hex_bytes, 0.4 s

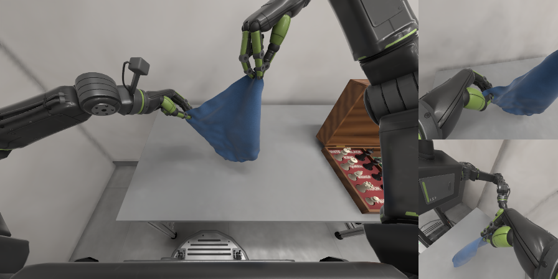R 106 134 312, -2 97 -24, -97 -7 -23, 0, tips 12 40 125, 24 45 124, 5 51 126, -10 43 56, -22 42 51. L -66 281 344, 68 73 -3, -6 1 -100, 0, tips 17 -44 122, 24 -56 124, 7 -54 124, -10 -43 56, -22 -42 51. Base. Head 0 49. Camera 530, 0 75 66, 100 0 0

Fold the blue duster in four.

8847D49397D97816CAFFF8008008008008008008008008008008008008008008007FB96766478863C895FFF800800800800800800800800800800800800800800800800800800800800
